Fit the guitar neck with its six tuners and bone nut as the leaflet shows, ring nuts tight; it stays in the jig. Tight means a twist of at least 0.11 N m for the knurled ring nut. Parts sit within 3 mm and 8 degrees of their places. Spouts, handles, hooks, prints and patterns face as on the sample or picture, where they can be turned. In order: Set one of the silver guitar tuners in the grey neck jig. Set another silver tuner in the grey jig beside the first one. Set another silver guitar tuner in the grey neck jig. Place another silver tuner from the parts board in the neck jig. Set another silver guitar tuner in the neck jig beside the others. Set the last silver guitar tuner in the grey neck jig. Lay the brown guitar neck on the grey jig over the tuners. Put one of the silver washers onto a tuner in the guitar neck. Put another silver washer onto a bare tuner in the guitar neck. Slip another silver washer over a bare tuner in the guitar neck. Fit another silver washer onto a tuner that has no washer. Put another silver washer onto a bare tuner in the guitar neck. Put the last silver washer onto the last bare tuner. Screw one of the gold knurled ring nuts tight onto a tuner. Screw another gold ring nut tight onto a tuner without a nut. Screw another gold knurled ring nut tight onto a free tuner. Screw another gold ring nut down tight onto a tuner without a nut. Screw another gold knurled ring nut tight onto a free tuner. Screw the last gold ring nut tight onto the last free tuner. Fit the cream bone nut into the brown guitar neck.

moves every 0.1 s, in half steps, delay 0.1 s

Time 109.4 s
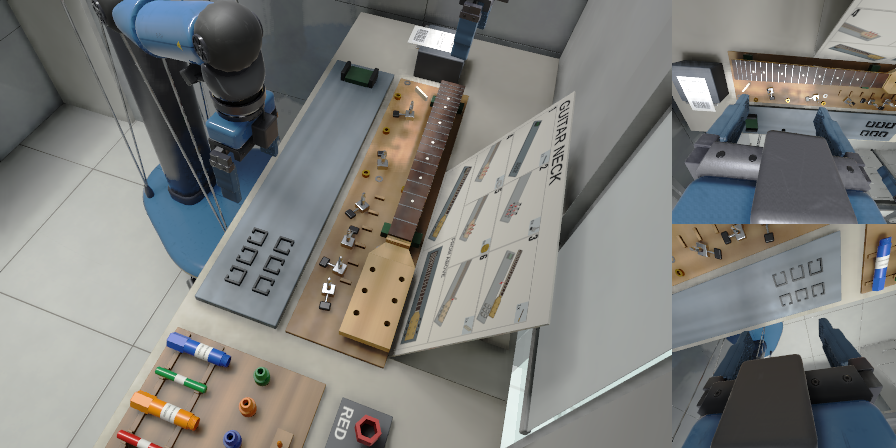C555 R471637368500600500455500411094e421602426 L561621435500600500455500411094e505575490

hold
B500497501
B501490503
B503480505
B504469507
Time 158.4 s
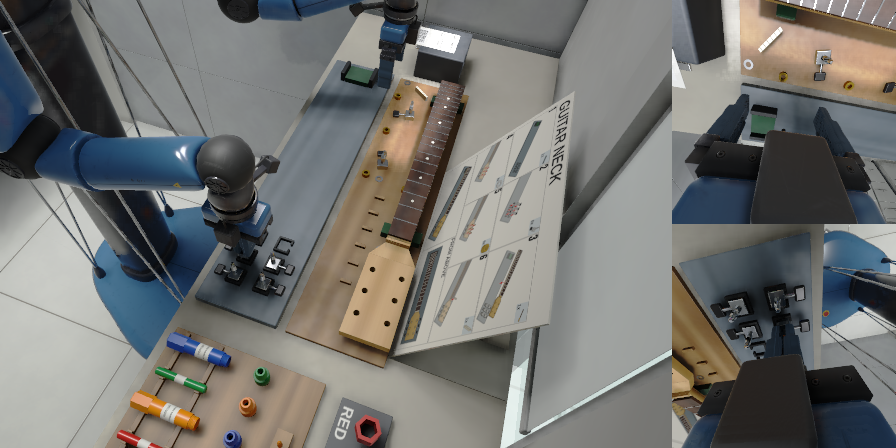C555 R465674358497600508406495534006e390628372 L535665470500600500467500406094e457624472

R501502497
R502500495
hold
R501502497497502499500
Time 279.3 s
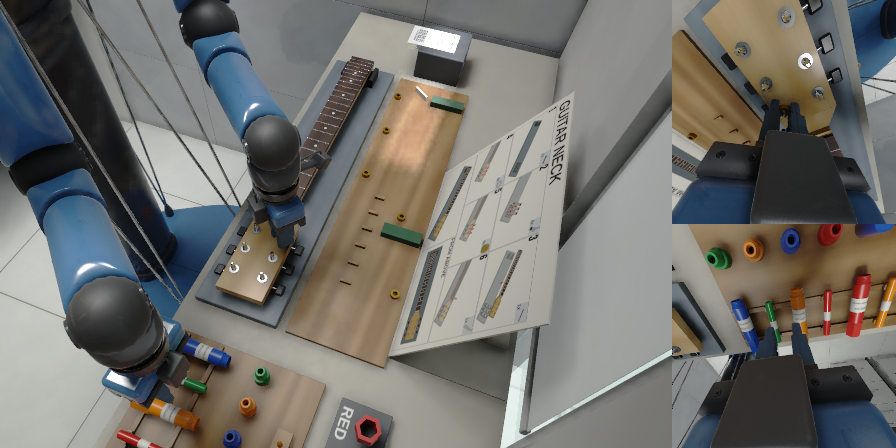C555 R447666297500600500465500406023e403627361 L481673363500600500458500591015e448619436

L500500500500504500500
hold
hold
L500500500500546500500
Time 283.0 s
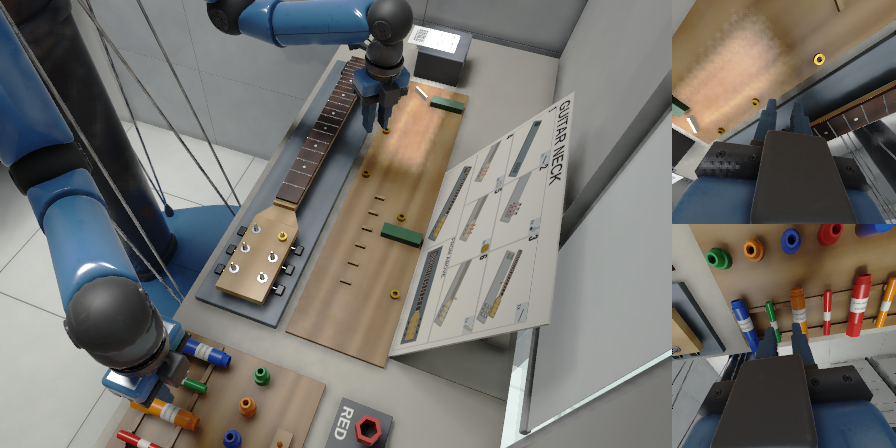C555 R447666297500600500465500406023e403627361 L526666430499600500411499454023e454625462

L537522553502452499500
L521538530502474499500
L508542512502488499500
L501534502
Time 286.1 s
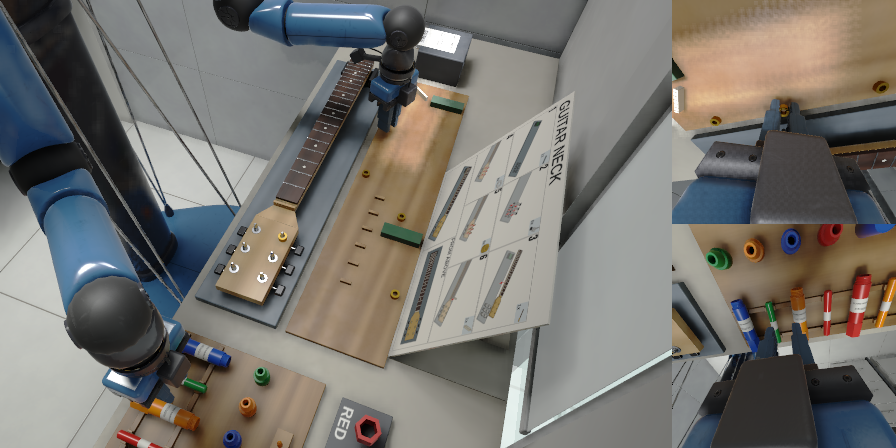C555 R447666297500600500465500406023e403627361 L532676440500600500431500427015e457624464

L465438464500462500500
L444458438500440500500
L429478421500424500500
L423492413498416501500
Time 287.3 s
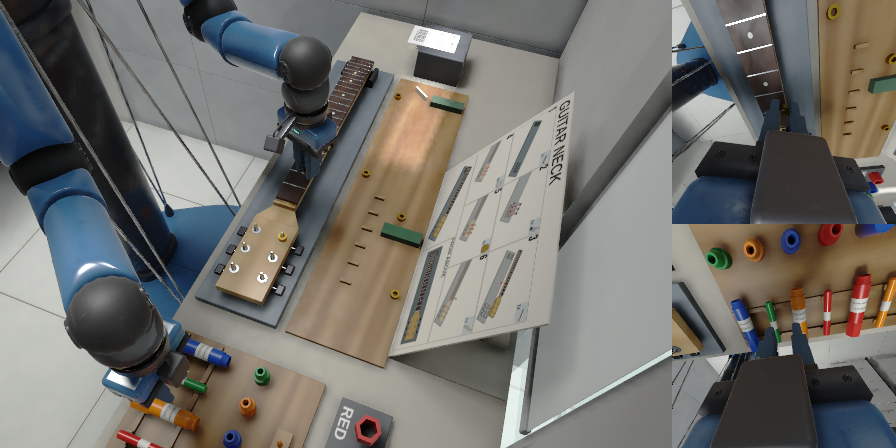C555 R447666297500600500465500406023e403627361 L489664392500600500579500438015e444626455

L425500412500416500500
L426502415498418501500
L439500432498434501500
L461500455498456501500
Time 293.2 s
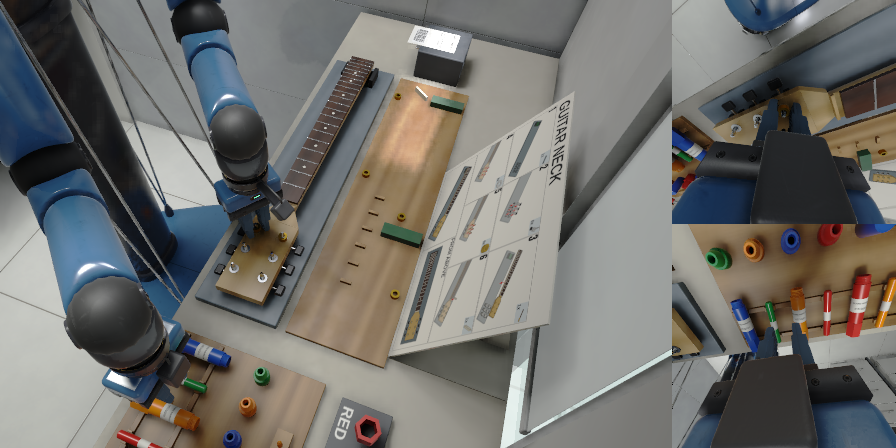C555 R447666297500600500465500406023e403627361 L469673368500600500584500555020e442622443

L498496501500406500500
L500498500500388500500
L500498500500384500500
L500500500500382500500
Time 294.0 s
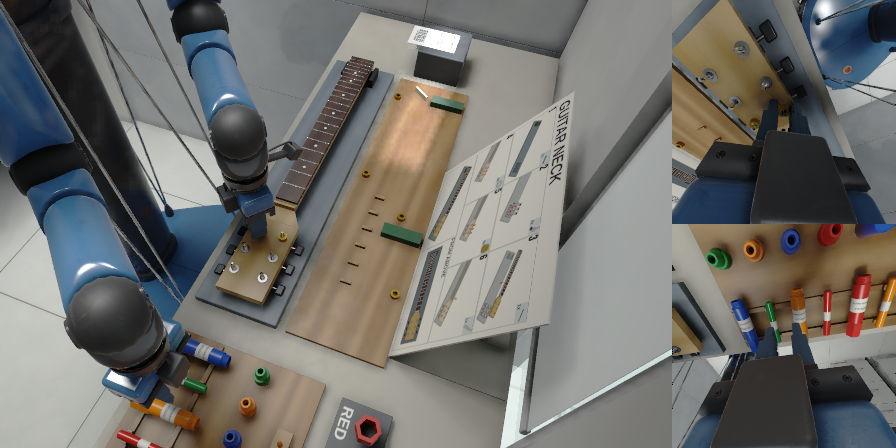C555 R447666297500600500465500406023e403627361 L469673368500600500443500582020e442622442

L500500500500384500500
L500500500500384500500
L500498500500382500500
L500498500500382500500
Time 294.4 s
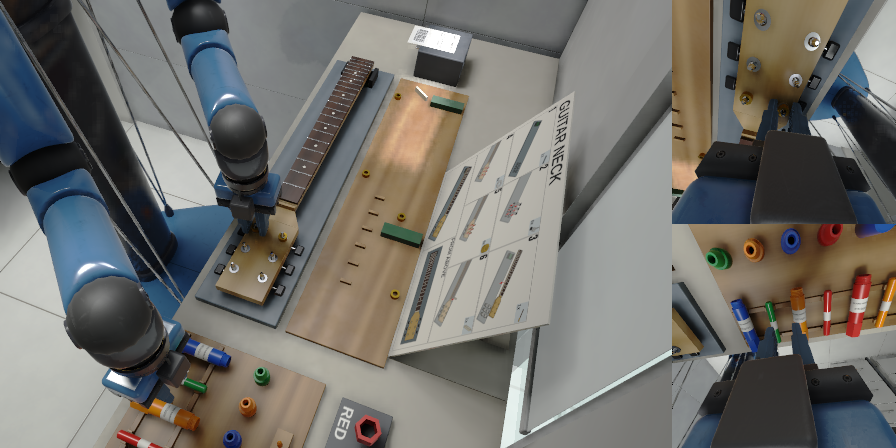C555 R447666297500600500465500406023e403627361 L469673368500600500400500507020e442622442

L500500500500382500500
L500500500500384500500
L500500500500384500500
L500500500500384500500
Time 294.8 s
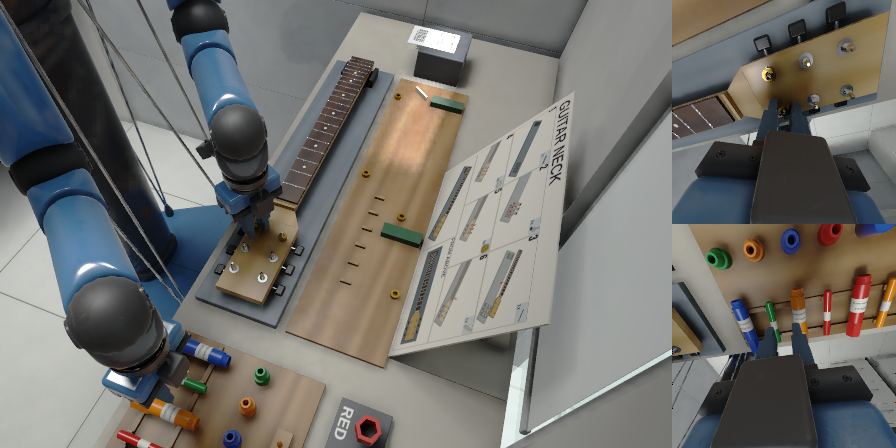C555 R447666297500600500465500406023e403627361 L469673368500600500432500426020e442622442

L500500500500382500500
L500500500500382500500
L501500502500382500500
L501500502500384500500
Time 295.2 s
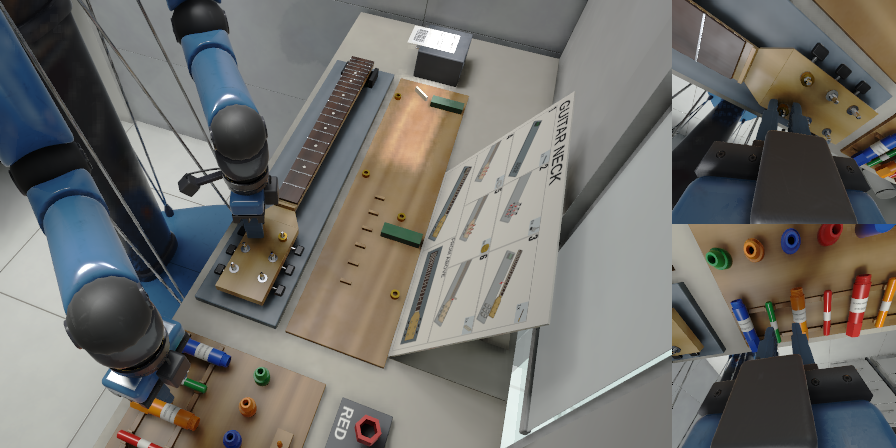C555 R447666297500600500465500406023e403627361 L469673368500600500515500401020e442622442

L498500501500384500500
L498498501499384498500
L500498500499384498500
L500500500500382500500
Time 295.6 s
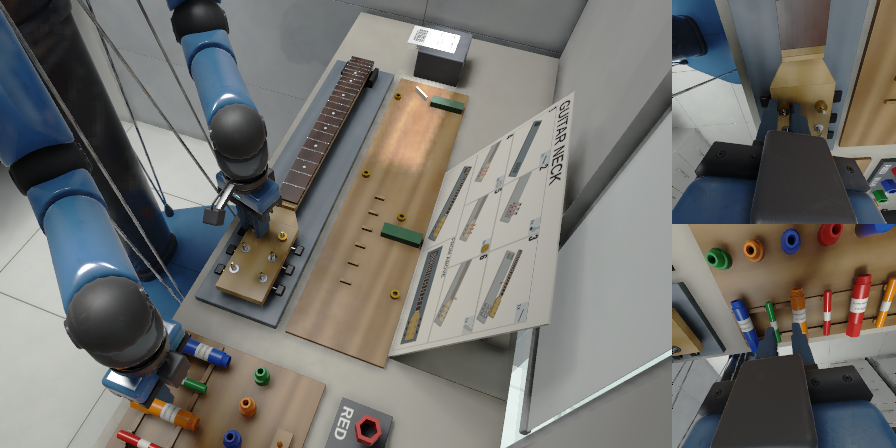C555 R447666297500600500465500406023e403627361 L469673368500600500587500450020e442622443

L500500500500390500500
L500500500500434500500
L500500500500478500500
hold
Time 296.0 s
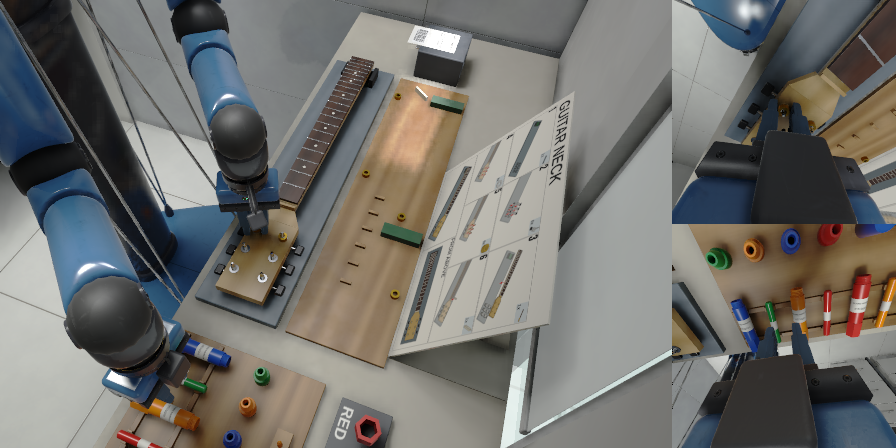C555 R447666297500600500465500406023e403627361 L469673368500600500599500511020e442622442

hold
L500498500500500500480
hold
hold
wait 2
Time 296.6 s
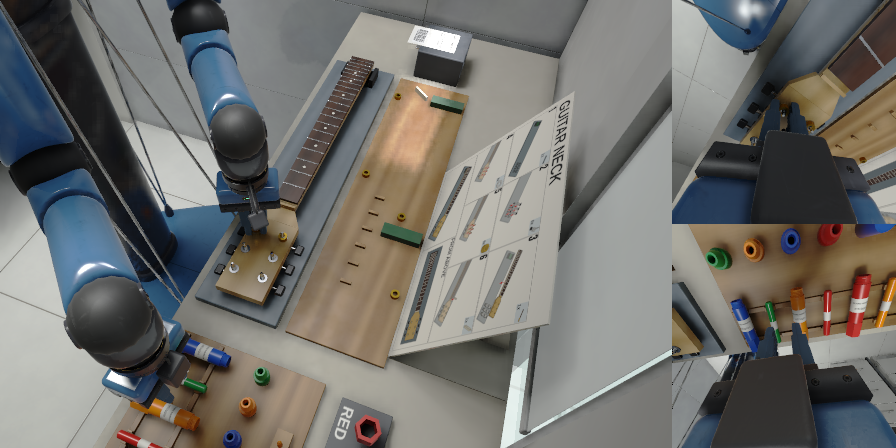C555 R447666297500600500465500406023e403627361 L469673368500600500599500512015e442622442

hold
L500500500500508500500
L500500500500550500500
L500502500500594500500
L500502500500612500500
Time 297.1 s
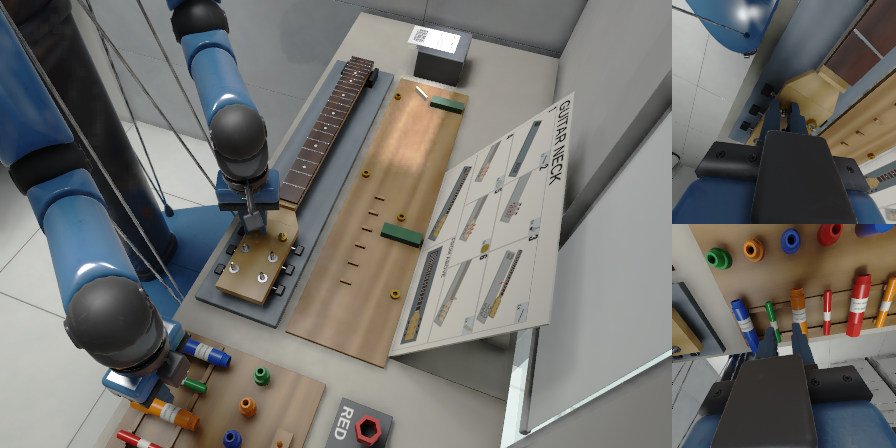C555 R447666297500600500465500406023e403627361 L469673368500600500600500495014e442622442

L498502501500616500500
L500502500500616500500
L500502500501618502500
L500502500501618502500
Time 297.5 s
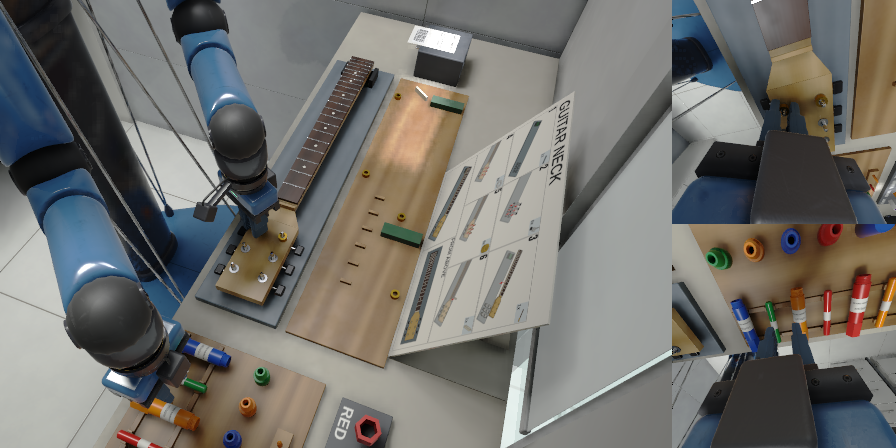C555 R447666297500600500465500406023e403627361 L469673368500600500560500420014e442622442

L500502500500616500500
L500502500500618500500
L500502500500618500500
L500502500500616500500
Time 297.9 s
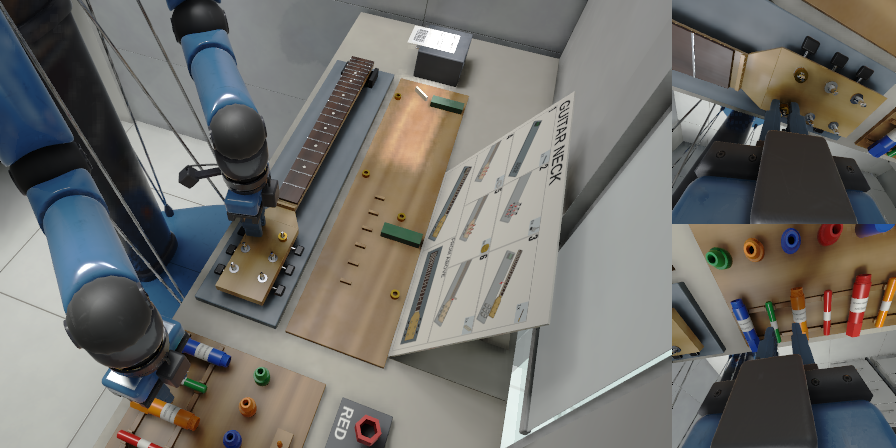C555 R447666297500600500465500406023e403627361 L469673368500600500475500403014e442622442

L500502500500616500500
L500502500500618500500
L500502500500618500500
L500502500500616500500
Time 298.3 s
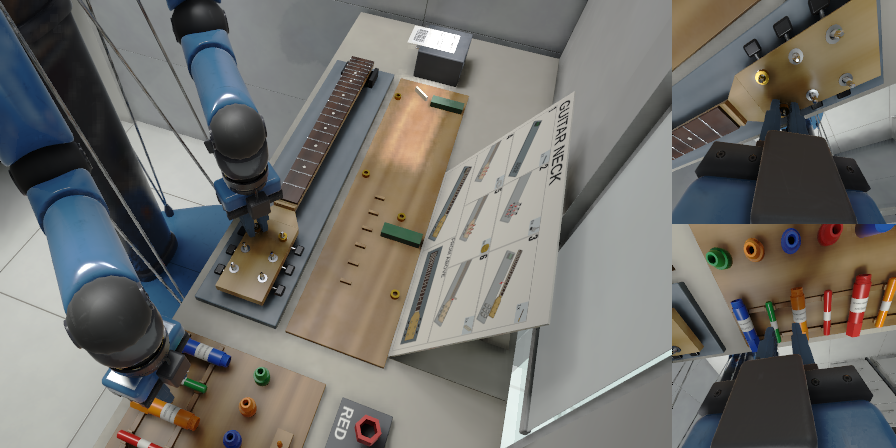C555 R447666297500600500465500406023e403627361 L469673368500600500409500459014e442622442

L500502500500618500500
L500502500500618500500
L500502500500616500500
L500502500500616500500
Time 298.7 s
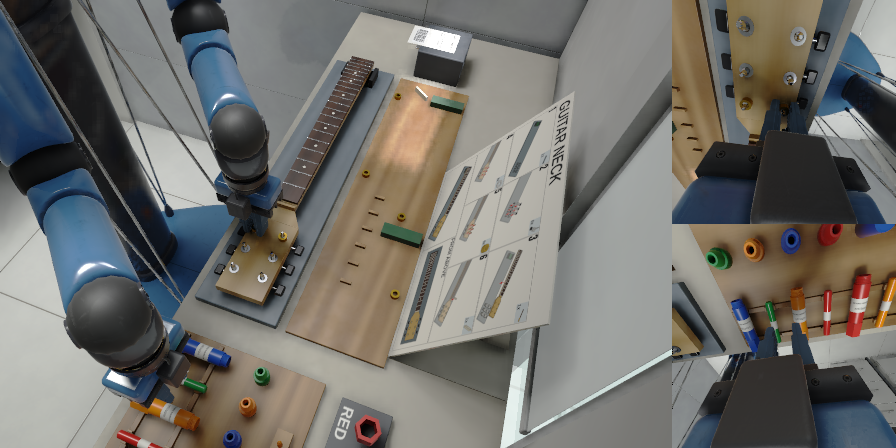C555 R447666297500600500465500406023e403627361 L469673368500600500411500546014e442622442

L500502500500618500500
L500502500500618500500
L500502500500618500500
L498502501500618500500
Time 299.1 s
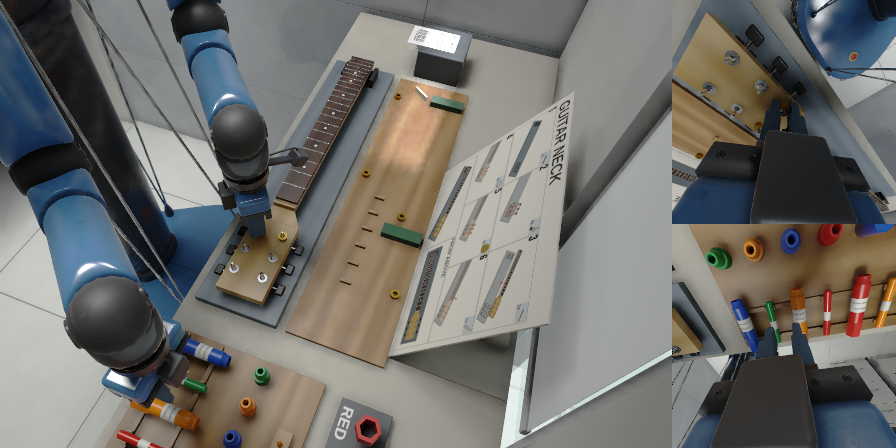C555 R447666297500600500465500406023e403627361 L469673368500600500480500598014e442622442

L498502501500616500500
L498502501500616500500
L500502500500610500500
L500502500500568500500
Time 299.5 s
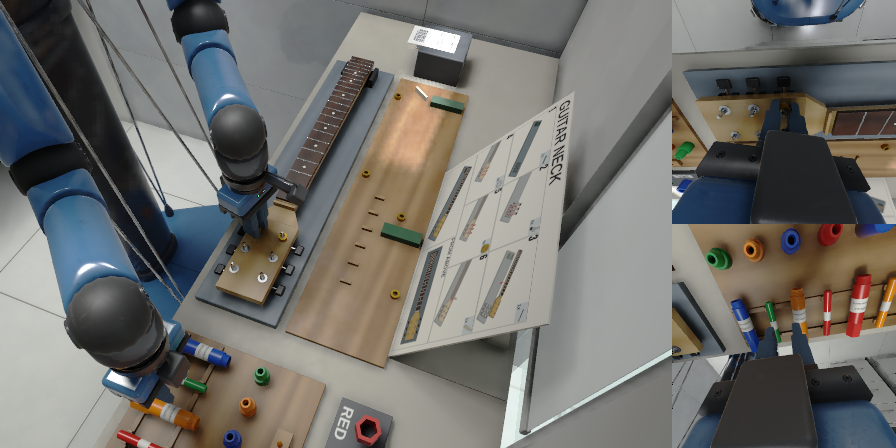C555 R447666297500600500465500406023e403627361 L469673368500600500564500577014e442622442

L500502500500522500500
hold
L500502500500500500500
hold
L498502501500500500510
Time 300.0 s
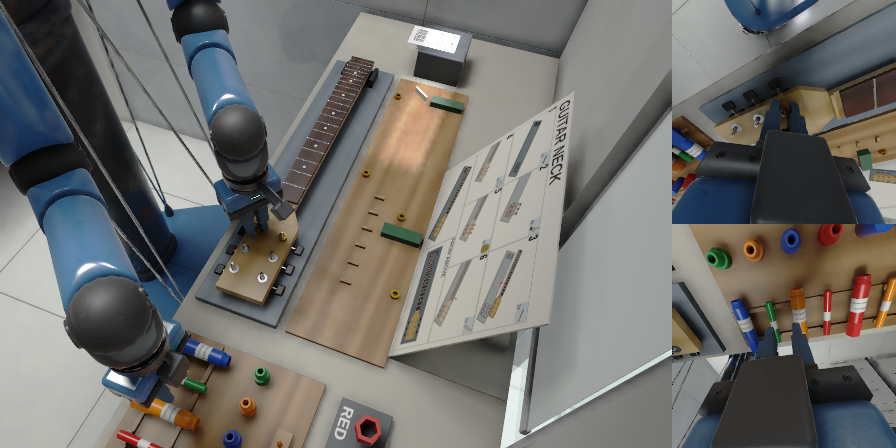C555 R447666297500600500465500406023e403627361 L469673368500600500584500554014e442622442

L498502501500498500505
hold
hold
L500500500
hold
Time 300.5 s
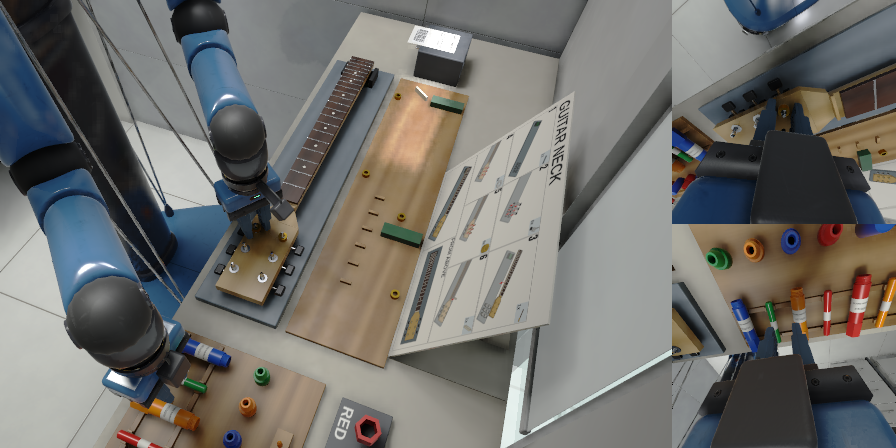C555 R447666297500600500465500406023e403627361 L469673368500600500584500554019e442622443

L500498500500492500500
L500500500500450500500
L500500500500406500500
L500498500500388500500
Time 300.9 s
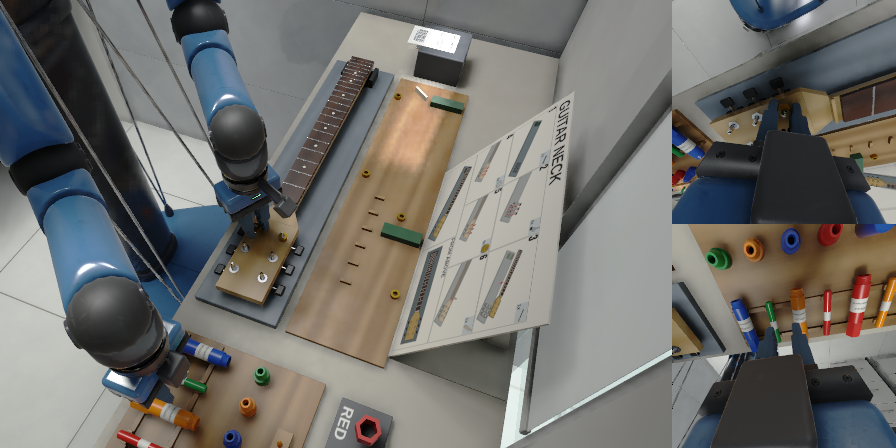C555 R447666297500600500465500406023e403627361 L469673368500600500574500567019e442622442

L500498500500384500500
L500500500500382500500
L501500502500382500500
L501500502500384500500
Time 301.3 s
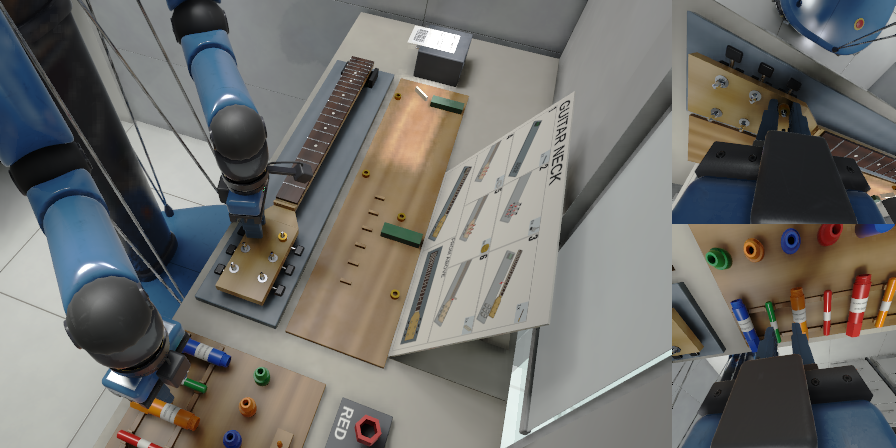C555 R447666297500600500465500406023e403627361 L469673368500600500495500600019e442622442

L498500501500384500500
L498500501500382500500
L500498500500382500500
L500498500500384500500
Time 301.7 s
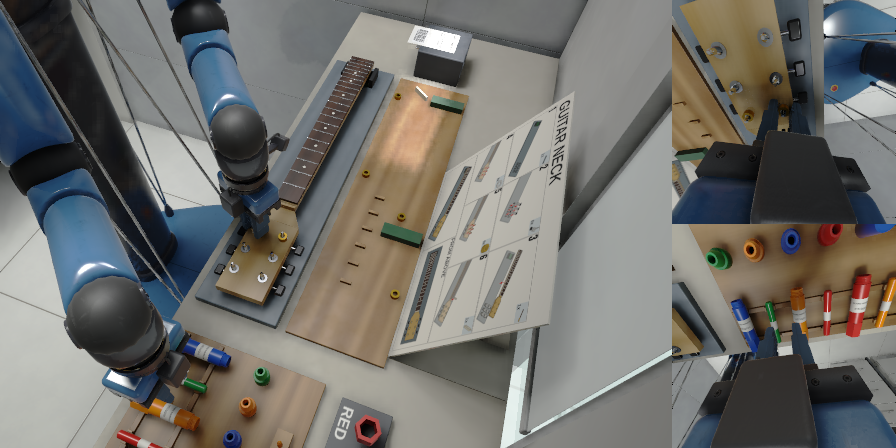C555 R447666297500600500465500406023e403627361 L469673368500600500419500559019e442622443

L500500500500384500500
L500500500500382500500
L500500500500382500500
L500500500500384500500
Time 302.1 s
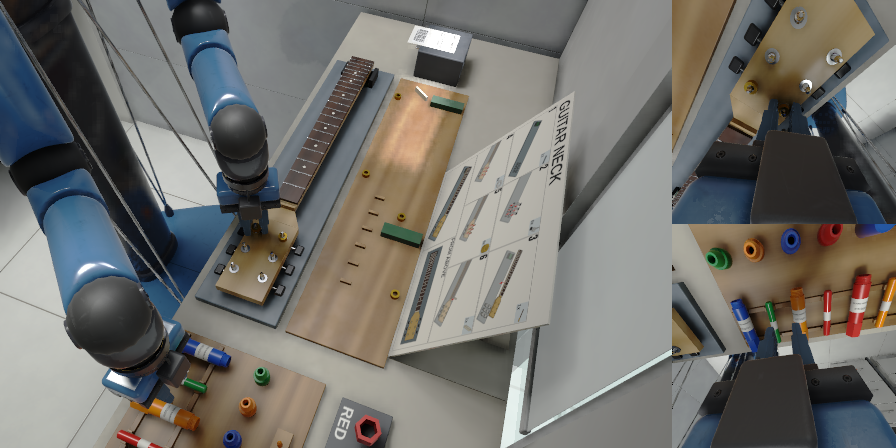C555 R447666297500600500465500406023e403627361 L469673368500600500404500474019e442622443

L500500500500384500500
L500500500500382500500
L500500500500382500500
L500498500500384500500
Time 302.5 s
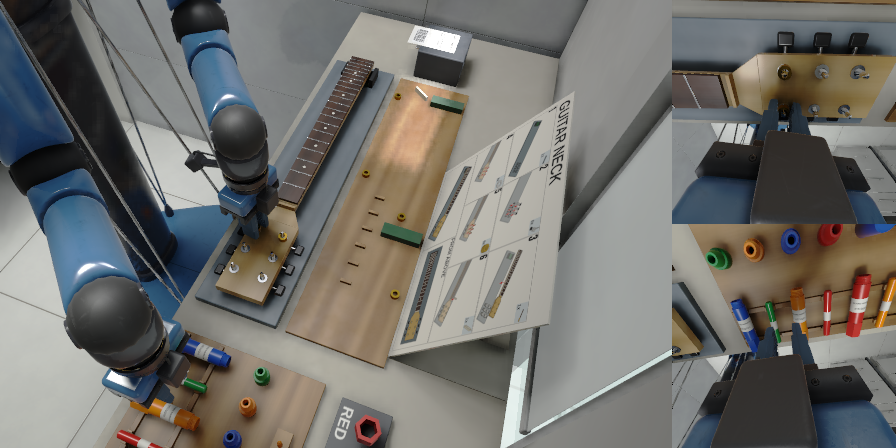C555 R447666297500600500465500406023e403627361 L469673368500600500461500408019e442622442

L500498500500384500500
L500500500500384500500
L500500500500382500500
L500500500499382498500
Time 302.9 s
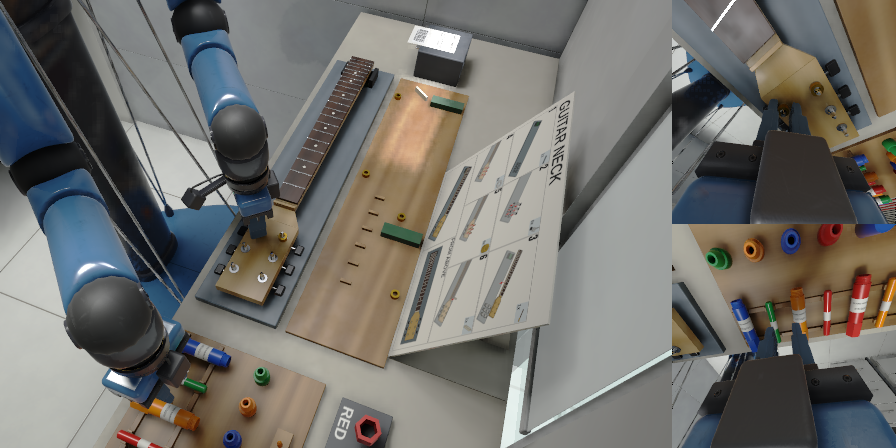C555 R447666297500600500465500406023e403627361 L469673368500600500547500412019e442622442

L498500501499384498500
L498500501500384500500
L500498500500390500500
L500498500500432500500
